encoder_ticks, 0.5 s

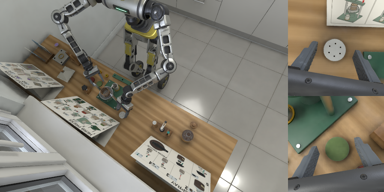R joints 82 36 -124 92 -107 17 11, 488 -97 30, 31 48 -82, 84 -55 0, 70. L joints 45 35 -57 77 -140 53 26, 600 207 42, 56 -13 -82, -22 -97 0, 69. Torso joints 409. Base. Camera 699 616 1128, -24 -29 -93, -51 85 -13
2986,2463,640,3099,830,2245,2171,70,2559,2444,1394,2929,453,2648,2347,69,409,0,0,2048

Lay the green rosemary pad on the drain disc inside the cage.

2975,2452,644,3085,820,2248,2178,46,2559,2444,1394,2929,453,2648,2347,69,409,0,0,2048
